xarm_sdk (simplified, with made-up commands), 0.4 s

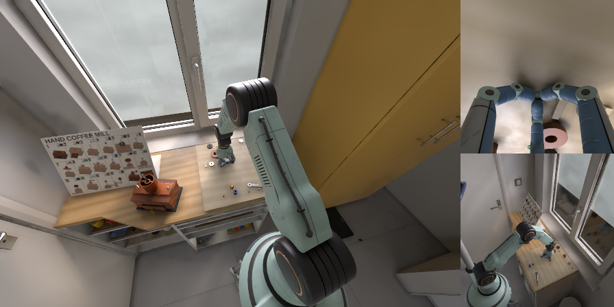R 529 -63 7, -1 0 -100, 52 85 -1, 10, tips 0 -12 132, 12 7 132, -11 6 132. Base. Camera 36 173 733, 57 -31 -76, -48 -88 0
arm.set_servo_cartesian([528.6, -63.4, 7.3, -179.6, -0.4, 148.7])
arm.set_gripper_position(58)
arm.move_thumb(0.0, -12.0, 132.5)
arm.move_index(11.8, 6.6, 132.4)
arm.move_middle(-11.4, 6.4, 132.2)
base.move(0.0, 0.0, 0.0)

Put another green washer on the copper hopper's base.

arm.set_servo_cartesian([529.0, -46.4, 41.6, -179.6, -0.5, 146.3])
arm.set_gripper_position(0)
arm.move_thumb(0.0, -4.9, 127.9)
arm.move_index(1.8, 0.7, 124.9)
arm.move_middle(-1.3, 0.5, 124.8)
